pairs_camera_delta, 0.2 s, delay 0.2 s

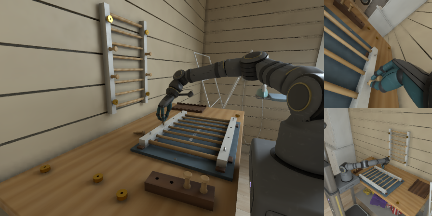R 9 51 751, -8 95 29, -74 14 -66, 3, tips 13 31 105, 20 44 105, 5 49 105. Base. Camera 309, 0 -97 -24

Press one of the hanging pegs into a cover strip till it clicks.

position x=+0 y=-2 z=-1 grip=-3 thumb thumb_x=+0 thumb_y=+8 thumb_z=-2 index index_x=+0 index_y=-2 index_z=-1 middle middle_x=+0 middle_y=-6 middle_z=-2
